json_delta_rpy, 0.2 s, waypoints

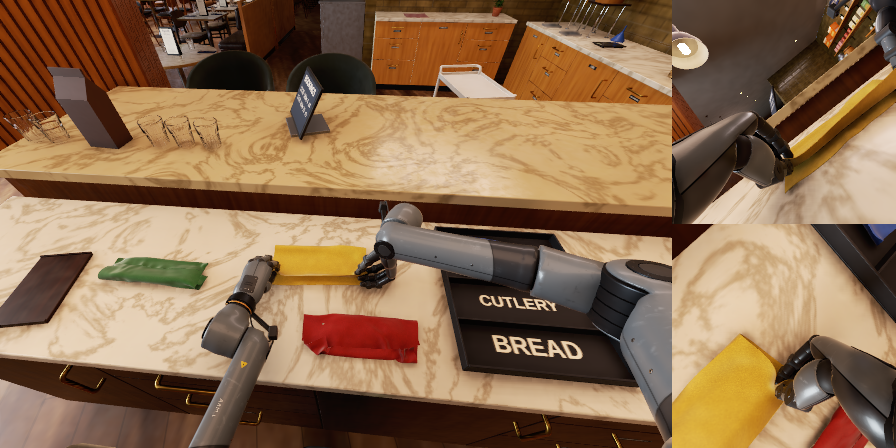R 551 -19 27, -7 74 -67, 5 -67 -74, 0, tips 16 41 122, 24 55 125, 6 54 124, -13 57 121. L 529 219 25, 66 -5 -75, -75 7 -66, 0, tips 17 -42 122, 24 -56 124, 6 -56 124, -13 -56 122. Base. Head 6 46. Camera 130 8 644, 69 7 -72, 10 -100 0

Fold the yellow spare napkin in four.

{"right": {"grip": 0.21, "thumb": {"thumb_x": 1.0, "thumb_y": -14.0, "thumb_z": 1.0}, "index": {"index_x": 1.0, "index_y": 12.0, "index_z": -1.0}, "middle": {"middle_x": 0.0, "middle_y": 12.0, "middle_z": 0.0}, "ring": {"ring_x": -0.2, "ring_y": 5.5, "ring_z": -0.4}}, "left": {"position": {"x": -0.2, "y": -0.3, "z": 0.1}, "grip": 0.21, "thumb": {"thumb_x": 0.0, "thumb_y": 15.0, "thumb_z": 1.0}, "index": {"index_x": 1.0, "index_y": -9.0, "index_z": 0.0}, "middle": {"middle_x": 0.0, "middle_y": -8.2, "middle_z": 0.4}, "ring": {"ring_x": -1.0, "ring_y": -7.0, "ring_z": -1.0}}}
